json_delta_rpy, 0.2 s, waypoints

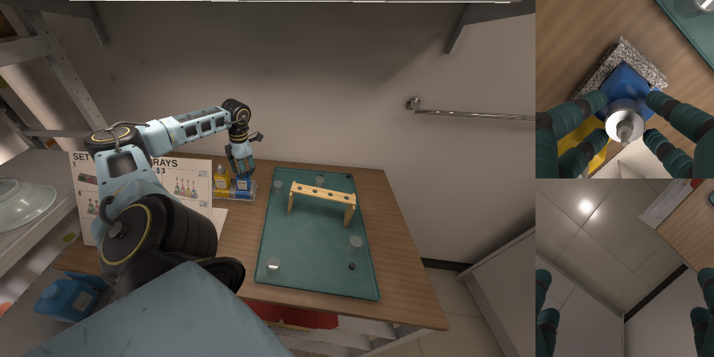R 536 -188 354, 0 0 -100, 0 100 0, 112, tips 19 -66 131, 19 66 131, -19 66 131, -19 -66 131. L 347 580 118, 0 -1 -100, 0 -100 1, 29, tips 18 24 131, 19 -22 131, -19 -22 131, -19 24 131. Base. Head 55 43. Camera 101 70 605, 42 60 -68, 82 -58 0

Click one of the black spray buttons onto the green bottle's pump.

{"right": {"position": {"x": -0.2, "y": -0.2, "z": 0.1}, "rotation": {"roll": 0.1, "pitch": -0.1, "yaw": 0.0}, "index": {"index_x": 0.0, "index_y": -0.1, "index_z": 0.0}, "middle": {"middle_x": 0.0, "middle_y": -0.1, "middle_z": 0.0}, "ring": {"ring_x": 0.0, "ring_y": 0.1, "ring_z": 0.0}}, "left": {"position": {"x": 0.6, "y": 0.3, "z": 25.1}, "grip": 0.23, "thumb": {"thumb_x": 0.0, "thumb_y": -2.0, "thumb_z": -0.1}, "index": {"index_x": 0.0, "index_y": 0.5, "index_z": 0.0}, "middle": {"middle_x": 0.0, "middle_y": -0.4, "middle_z": 0.2}, "ring": {"ring_x": 0.0, "ring_y": -1.8, "ring_z": -0.1}}}
